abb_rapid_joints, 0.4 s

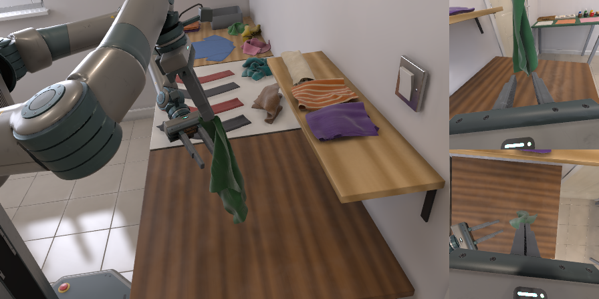R joints 102 26 -80 102 -92 100 80, 631 -91 1142, 28 -3 -96, -9 -100 0, 2. L joints 92 42 -126 113 -66 -12 -34, 614 22 935, 37 -85 -37, -92 -40 0, 39. Torso joints 709. Base. Camera 643 -810 1528, 2 83 -56, 99 -10 -11
T_ROB_R: MoveAbsJ [102.4,26.2,-80.5,102.4,-92.2,99.8,80.4], vmax, fine, tool0;
T_ROB_R: g_MoveTo 1.7;
T_ROB_L: MoveAbsJ [92.0,41.7,-125.5,113.0,-65.6,-12.4,-34.1], vmax, fine, tool0;
T_ROB_L: g_MoveTo 38.9;
Set_torso [709.3];
Set_base [0.0,0.0,0.0];

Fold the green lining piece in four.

T_ROB_R: MoveAbsJ [102.7,25.4,-80.9,101.6,-92.1,100.8,85.0], vmax, fine, tool0;
T_ROB_R: g_MoveTo 0.0;
T_ROB_L: MoveAbsJ [96.5,38.4,-132.0,114.7,-57.1,-19.1,-38.5], vmax, fine, tool0;
Set_base [0.1,0.0,0.0];
